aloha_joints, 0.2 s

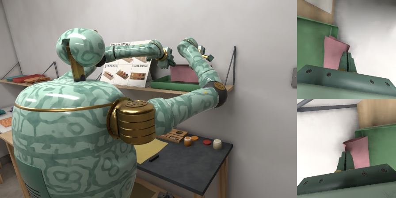R joints 94 23 -54 80 65 -98 -17, 701 -162 465, 87 -1 -49, -49 1 -87, 2. L joints 125 7 -108 67 85 -71 1, 698 28 468, 88 1 -48, 48 -1 88, 2. Torso joints 365. Base. Camera -304 -580 613, 74 61 -28, 61 -79 -9
[2.189, 0.117, -1.879, 1.169, 1.490, -1.246, 0.016, 0.02, 1.632, 0.394, -0.949, 1.399, 1.126, -1.705, -0.292, 0.02, 0.365, 0.000, 0.000, 0.000]

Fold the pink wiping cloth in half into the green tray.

[2.196, 0.139, -1.873, 1.222, 1.534, -1.281, 0.038, 0.01, 1.622, 0.408, -0.945, 1.443, 1.180, -1.770, -0.250, 0.00, 0.365, 0.000, 0.000, 0.000]
